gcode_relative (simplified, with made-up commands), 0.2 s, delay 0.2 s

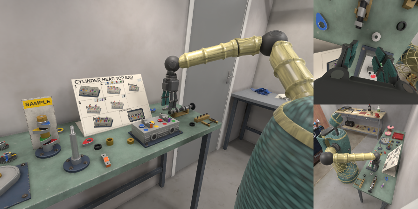R 742 -224 118, 1 1 -100, -100 3 -1, 50. Base. Camera 90 432 456, 71 -61 -35, -64 -77 5

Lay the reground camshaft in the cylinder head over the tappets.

G91 G1 X10.9 Y-44.7 Z-5.4
